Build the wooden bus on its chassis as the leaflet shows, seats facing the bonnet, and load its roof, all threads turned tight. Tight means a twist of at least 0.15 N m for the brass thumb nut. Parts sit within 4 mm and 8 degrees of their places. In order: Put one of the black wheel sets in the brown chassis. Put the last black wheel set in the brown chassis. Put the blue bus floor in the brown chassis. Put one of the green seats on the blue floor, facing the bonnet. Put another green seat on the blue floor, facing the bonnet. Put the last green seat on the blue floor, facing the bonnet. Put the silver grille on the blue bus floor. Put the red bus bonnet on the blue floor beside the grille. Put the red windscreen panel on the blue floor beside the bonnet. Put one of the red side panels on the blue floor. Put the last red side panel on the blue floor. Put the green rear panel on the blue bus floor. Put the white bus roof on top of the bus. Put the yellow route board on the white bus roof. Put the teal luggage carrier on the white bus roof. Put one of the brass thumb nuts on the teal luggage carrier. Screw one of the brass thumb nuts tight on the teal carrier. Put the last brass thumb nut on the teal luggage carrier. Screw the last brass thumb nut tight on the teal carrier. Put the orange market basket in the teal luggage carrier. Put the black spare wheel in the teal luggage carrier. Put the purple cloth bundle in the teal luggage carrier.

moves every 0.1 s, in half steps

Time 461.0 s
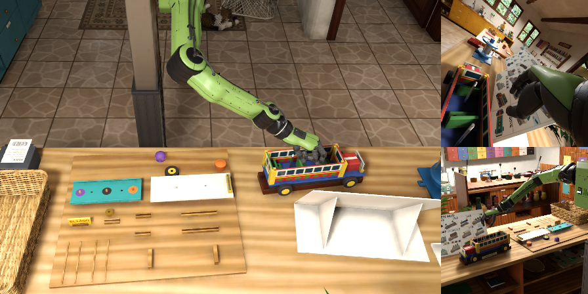C546 R586744479532594488590466472030t515524624i524569625m507569625r490540566e487667495

R461510508512452526500
R456508504513454522500
R449506500514456520500
R439504494514460518500
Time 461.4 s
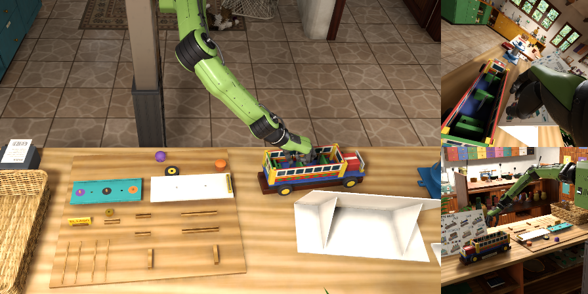C546 R577747481517599504599483503030t515524624i524569625m507569625r490540566e494656494

R428504488512462516500
R415506479512468513500
R403508471512474511500
R396512470513482509500
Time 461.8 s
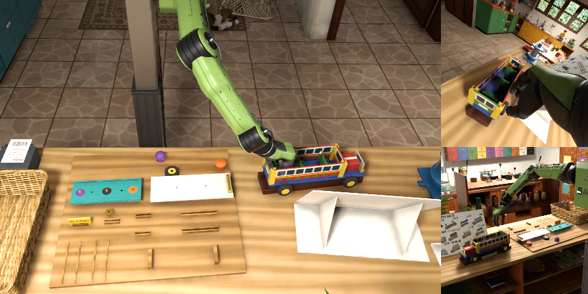C546 R558749477502599517596493529030t515524624i524569625m507569625r490540566e493656494

R395514474512490508500
R398524485511496509500
R405536499508502512500
R418550518505506518500
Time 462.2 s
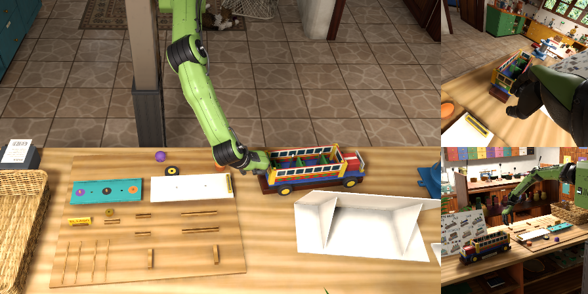C546 R536754473495597524595497532030t515524624i524569625m507569625r490540566e486661494

R428560533501508520500
R449566546496510520500
R466564548490512518500
R482550535487510512500
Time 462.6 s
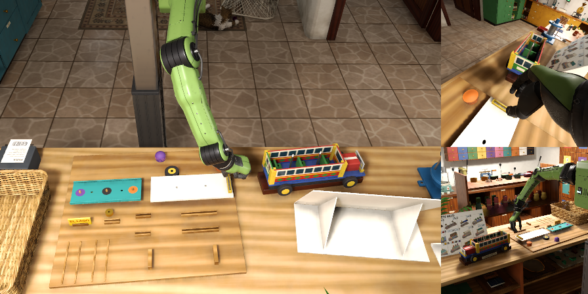C546 R524767481483596523596511525030t515524624i524569625m507569625r490540566e482661494

R493534517485506505500
R499518504
R500506500496502499500
hold
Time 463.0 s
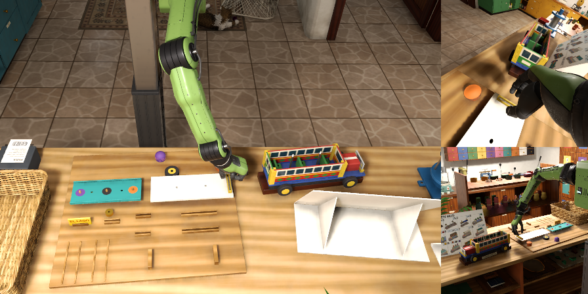C546 R523772483482597517597514521030t515524624i524569625m507569625r490540566e481662494

hold
R500514500490504499500
R500526500480506498500
R499528502479508497500
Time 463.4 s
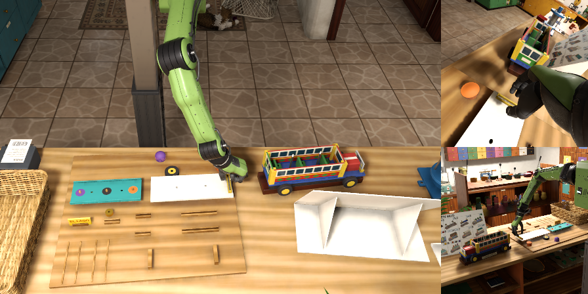C546 R523775483483598511597515518030t515524624i524569625m507569625r490540566e480663494

R500524503483508495500
R500524503484506494500
R500522503485506492500
R499514502
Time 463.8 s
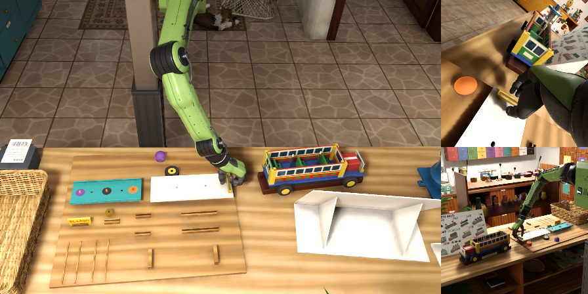C546 R523780483487599500599513511030t515524624i524569625m507569625r490540566e474667495

hold
hold
hold
Rt500506500i500495500m500496500
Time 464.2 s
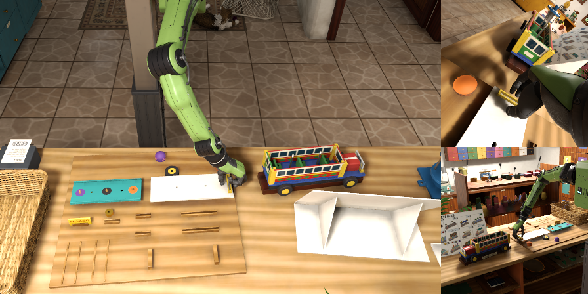C546 R523781483488599499599512510030t515524624i524569625m507569625r490540566e473667496

hold
Ri500495500m500496500
Rt500506500i500495500m500496500
Rt500505500i500495500m500496500
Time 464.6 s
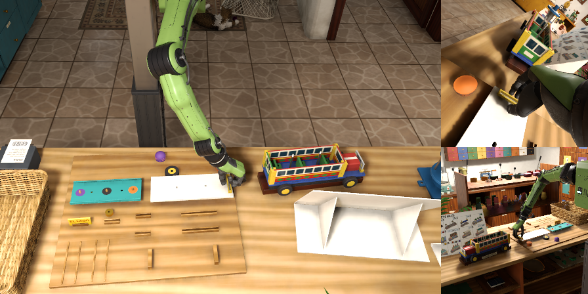C546 R523781483488599499599512510021t515529625i524564626m507564625r490540566e473667496

Rt500506500i500499500m500496501
Rt500508499m500495500
Rt500508499m499500500
Rt500508499
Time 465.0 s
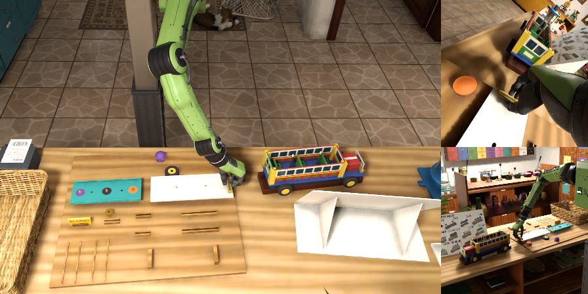C546 R523780483488599499599512510014t515533625i524563626m507562626r490540566e473667496

Rt500505499
Rt501509497i499495499m500494498r500500499
Rt501507497m500493498r500500498
Rt501507498m500493498r500500497
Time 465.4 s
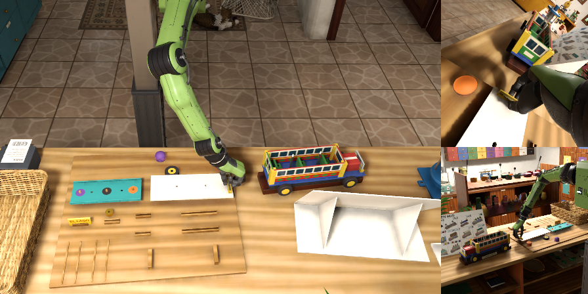C546 R523781483488599499599512510011t515535624i524560625m506562625r490540565e473667496

Rt501509497
Rt501511497r500501498
Rt501512496i500498499m500494498r500501498
hold
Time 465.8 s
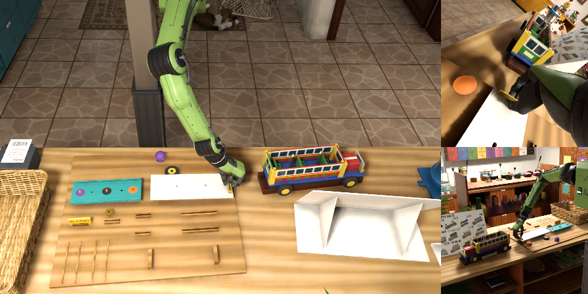C546 R523781483488599499599512510010t515535624i524559625m506561626r490541563e473667496

R500500500499500502500t501513496i499496499m500492497r500500498
Rt501514495
Rt501515495i499495498m499491496r500501498
Rt501517494i499495498m499490496r500501498
hold
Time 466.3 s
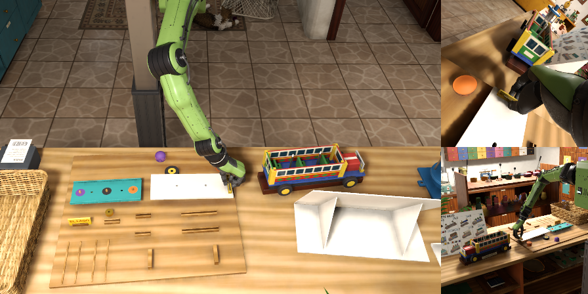C546 R523781483488599498599512510009t515536624i523559625m506561626r490542560e473667496

Rt502519493i499494498m499489495r500500499
hold
R499494502t502521492i499492498m500488495r500500499
R499482502e500482500
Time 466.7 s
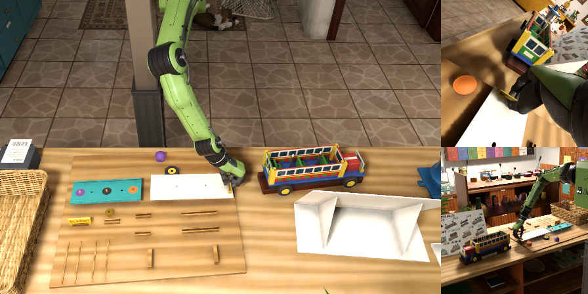C546 R523780483488599498599512510009t515536624i523559625m506561626r490542558e473667496

R499464502t503523491i499491497m500487494r500501498e501466498
R499450502t503524490m499486494e504452498
R500446503e507446498
R500450503e503452500
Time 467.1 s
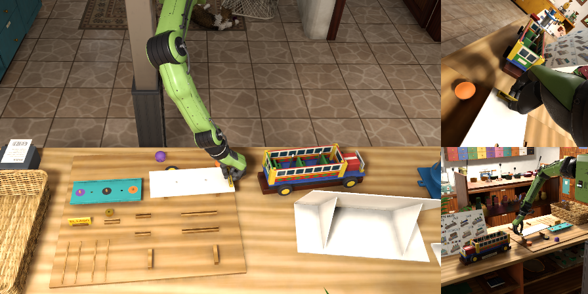C546 R523770483488599499599512510009t514536624i524558625m507561626r490543556e473658496

R499464502e500464500
hold
R500496500
hold
